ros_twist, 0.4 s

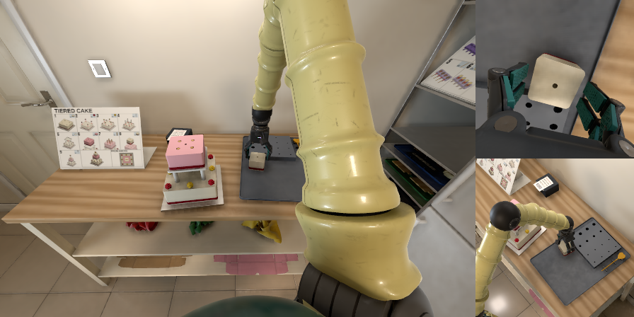R 629 -566 72, 1 0 -100, 73 69 0, 90. Base. Head -37 38. Camera 119 -53 615, 62 -48 -62, -61 -80 0

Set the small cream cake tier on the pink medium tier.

twist: {linear: {x: -0.002, y: 0.002, z: -0.061}, angular: {x: 0.00, y: 0.00, z: -0.05}}
gripper: {position: 0.090}
cmd_vel: {linear: {x: 0.000, y: 0.000}, angular: {z: 0.000}}
head: {pan: 0.00, tilt: 0.00}
